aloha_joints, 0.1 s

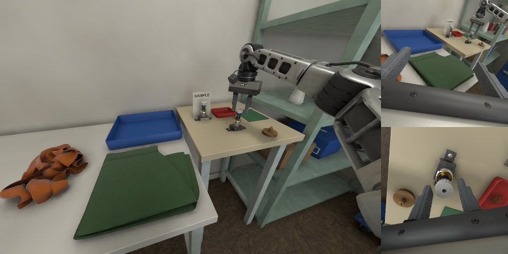R joints 112 48 -100 55 -82 104 -112, 528 -418 97, 0 0 -100, 88 48 0, 42. L joints -16 43 65 143 -58 67 -17, 290 257 183, 64 -76 -7, -76 -65 2, 110. Torso joints 240. Base. Camera 125 -33 299, 81 -32 -49, -36 -93 0
[-0.279, 0.758, 1.128, 2.491, -1.008, 1.176, -0.303, 1.00, 1.961, 0.839, -1.740, 0.955, -1.426, 1.819, -1.962, 0.38, 0.240, 0.000, 0.000, 0.000]

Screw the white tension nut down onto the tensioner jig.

[-0.280, 0.757, 1.128, 2.491, -1.009, 1.176, -0.304, 1.00, 1.947, 0.839, -1.715, 0.955, -1.441, 1.827, -2.443, 0.38, 0.240, 0.000, 0.000, 0.000]
